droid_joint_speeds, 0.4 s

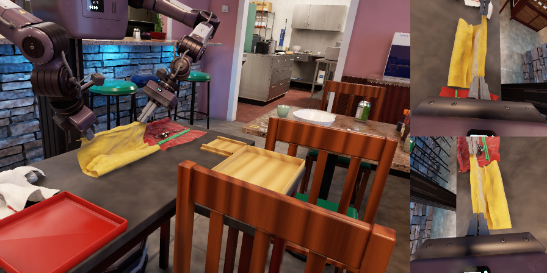R joints 80 70 -112 101 -57 30 -145, 350 -251 100, -26 57 -78, 95 0 -32, 2. L joints 68 34 -98 102 -49 8 -111, 348 -36 97, -27 -57 -78, -95 -1 33, 2. Torso joints 809. Base. Camera 987 -743 379, -47 82 -33, 85 52 8

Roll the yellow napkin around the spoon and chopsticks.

[0.11, -0.42, -0.12, -0.50, -0.19, 0.37, 0.01, 0.97, 0.06, -0.18, 0.03, -0.44, -0.15, 0.42, -0.04, 0.97, -0.001, 0.000, 0.000, 0.000]
